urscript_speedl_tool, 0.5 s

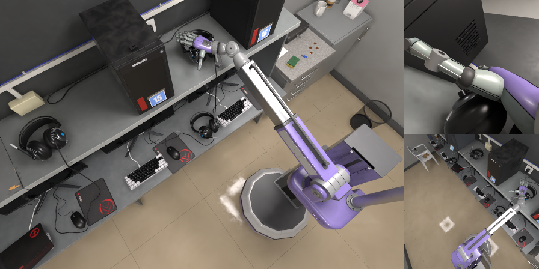R -76 963 862, -69 70 19, -68 -71 18, 93, tips 122 6 38, 26 137 97, 5 147 101, -17 138 96, -39 119 83. Camera 1603, 0 92 38, 100 0 0

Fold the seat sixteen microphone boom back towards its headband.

speedl(in_tool([0.001, -0.012, 0.008, 0.07, 0.00, -0.01]), a=5)
rq_move(0)
set_thumb([0.000, 0.000, 0.000])
set_index([0.000, 0.000, 0.000])
set_middle([0.000, 0.000, 0.000])
set_ring([0.000, 0.000, 0.000])
set_little([0.000, 0.000, 0.000])
